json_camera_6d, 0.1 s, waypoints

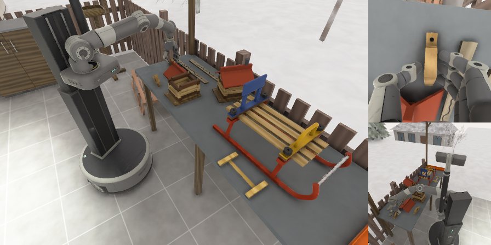R -111 -542 1742, 1 72 70, 83 -40 39, 33, tips 0 -29 176, 30 28 178, 0 28 178, -30 27 178. Base. Camera 867, -2 -72 -69
{"arm": {"position": [-0.111, -0.542, 1.742], "rotation": [-0.556, -0.572, 0.603, 0.831, -0.395, 0.392], "gripper": 0.033, "thumb": [0.000, -0.029, 0.176], "index": [0.030, 0.028, 0.178], "middle": [0.000, 0.028, 0.178], "ring": [-0.030, 0.027, 0.178]}, "base": [0.000, 0.000, 0.000]}

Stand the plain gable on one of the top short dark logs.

{"arm": {"position": [-0.110, -0.537, 1.748], "rotation": [-0.545, -0.577, 0.609, 0.838, -0.391, 0.380], "gripper": 0.035, "thumb": [0.000, -0.030, 0.176], "index": [0.030, 0.028, 0.178], "middle": [0.000, 0.028, 0.178], "ring": [-0.030, 0.028, 0.178]}, "base": [0.000, 0.000, 0.001]}
